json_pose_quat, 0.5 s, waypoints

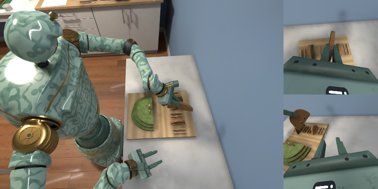R 470 -281 152, 81 34 -49, 39 -92 0, 34. L 607 -21 164, 68 -18 -71, -33 -94 -7, 11. Base. Camera 430 -378 855, -2 52 -85, 100 -4 -4
{"right": {"position": [0.470, -0.281, 0.152], "rotation": [0.098, -0.845, -0.171, -0.498], "gripper": 0.034}, "left": {"position": [0.607, -0.021, 0.164], "rotation": [0.029, 0.909, -0.167, 0.382], "gripper": 0.011}, "base": [0.000, 0.000, 0.000]}

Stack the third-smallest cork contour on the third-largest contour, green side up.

{"left": {"position": [0.571, -0.001, 0.181], "rotation": [-0.015, 0.779, -0.408, 0.476], "gripper": 0.000}}
